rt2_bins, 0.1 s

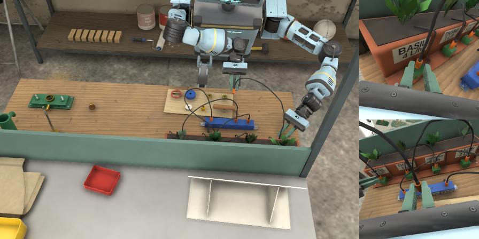R 513 47 190, 86 1 -50, 2 -100 1, 12. L 680 284 64, 64 -60 -48, -69 -73 -1, 21. Base. Camera 1728 -90 1398, -64 -6 -77, -9 100 -1

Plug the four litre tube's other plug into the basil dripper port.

0 130 129 126 128 128 128 255 120 135 139 131 130 126 207 128 128 128
